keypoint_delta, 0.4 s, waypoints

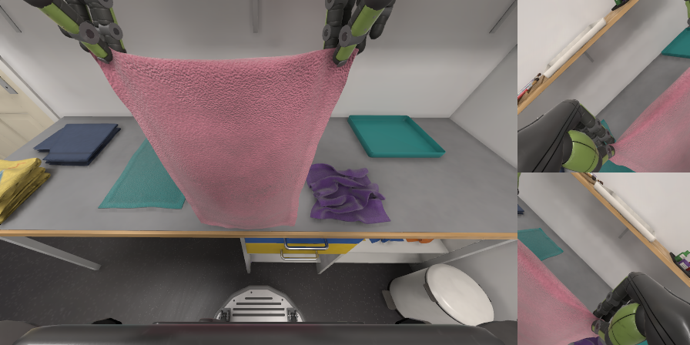R 85 49 228, -3 99 14, -20 -14 97, 1, tips 16 33 124, 21 48 125, 4 49 126, -13 47 122, -28 49 109. L -164 48 228, 4 99 14, -21 15 -97, 0, tips 16 -37 124, 22 -50 125, 4 -49 126, -12 -47 122, -27 -50 110. Base. Head 0 49. Camera 1347, 0 75 66, 100 0 0

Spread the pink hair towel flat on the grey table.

R490500493498499505500500496t506544475i497475486m501486492l500501500 L489500494502499499501499499t506457474i496526486m501515491r500499500l500500500 B500499500 E500500
